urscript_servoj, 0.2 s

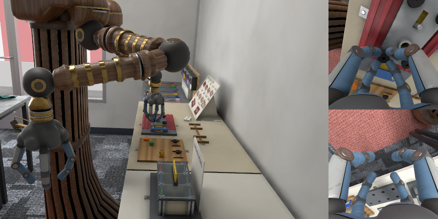R joints 37 87 103 122 100 81 0, 48 -721 198, 0 0 -100, 94 34 0, 60, tips 0 -40 179, 40 0 179, 0 40 179, -40 0 179. L joints 79 60 -124 140 -134 94 139, 365 227 67, 0 0 -100, 34 94 0, 23, tips 0 22 178, 19 0 178, 0 -21 178, -23 0 178. Torso joints 464. Base. Camera 349 -1459 644, 5 96 -29, 100 -3 5
servoj([0.6468, 1.5109, 1.7989, 2.1233, 1.7445, 1.4132, -0.0001]) # right
rq_move(177) # right
set_thumb([0.000, -0.040, 0.179]) # right
set_index([0.040, 0.000, 0.179]) # right
set_middle([0.000, 0.040, 0.179]) # right
set_ring([-0.040, 0.000, 0.179]) # right
servoj([1.3803, 1.0441, -2.1606, 2.4462, -2.3357, 1.6489, 2.4270]) # left
rq_move(225) # left
set_thumb([0.000, 0.022, 0.178]) # left
set_index([0.019, 0.000, 0.178]) # left
set_middle([0.000, -0.021, 0.178]) # left
set_ring([-0.023, 0.000, 0.178]) # left
set_torso([0.464])
set_base([0.000, 0.000, 0.0000])

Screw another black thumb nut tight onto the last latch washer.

set_thumb([0.000, -0.039, 0.179]) # right
servoj([1.3831, 1.0420, -2.1744, 2.4361, -2.3484, 1.6363, 2.4233]) # left
rq_move(244) # left
set_thumb([0.000, 0.009, 0.172]) # left
set_index([0.000, 0.002, 0.167]) # left
set_middle([0.001, -0.002, 0.168]) # left
set_ring([-0.004, -0.002, 0.168]) # left
set_base([0.000, 0.000, 0.0001])
